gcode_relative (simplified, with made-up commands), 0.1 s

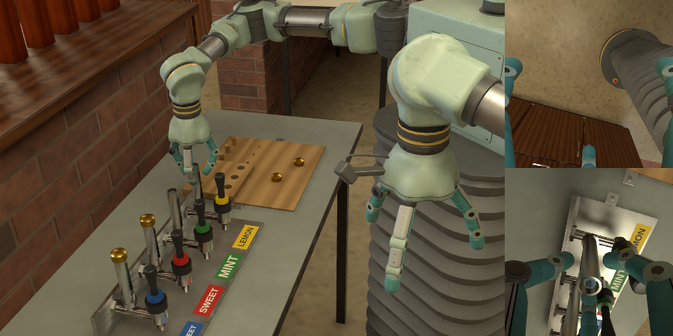R 439 -430 161, 0 -3 -100, -44 90 -2, 36, tips 0 -26 146, 22 13 146, -23 13 147. L 399 213 354, 0 0 -100, 0 -100 0, 142, tips 0 82 147, 71 -41 147, -71 -41 147. Base. Camera 862 665 849, -40 -76 -51, -87 50 -6

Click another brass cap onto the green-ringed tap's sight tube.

T1 G91 G1 X0.3 Y-0.7 Z8.8 A0.0 B0.0 C0.0 S36.4
